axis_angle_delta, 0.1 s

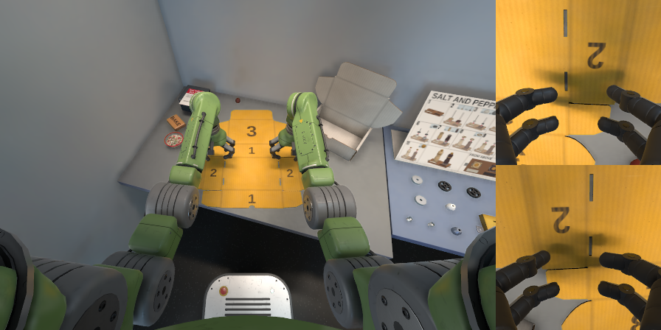R 590 -151 51, 0 5 -100, 1 100 5, 53, tips 18 -39 141, 18 30 131, -18 30 131, -18 -30 131. L 592 116 51, -1 -4 -100, 1 100 -4, 53, tips 19 39 142, 18 -30 131, -18 -30 131, -18 31 132. Base. Head 0 57. Camera 105 0 731, 54 0 -84, 0 -100 0

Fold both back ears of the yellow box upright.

right position: 0.8 -0.6 -0.1; rotation: 0.99 0.12 0.00 0.5; gripper: 4.1; thumb: 0.0 1.1 -0.8; index: 0.0 -0.4 -0.1; middle: 0.0 -0.4 -0.1; ring: 0.0 0.4 -0.1
left position: 0.8 0.6 -0.1; rotation: -0.75 -0.66 0.00 0.7; gripper: 4.3; thumb: 0.0 -1.1 -0.9; index: 0.0 0.2 -0.1; middle: 0.0 0.2 -0.1; ring: 0.0 0.1 0.0
base: 0.0 0.0 0.0
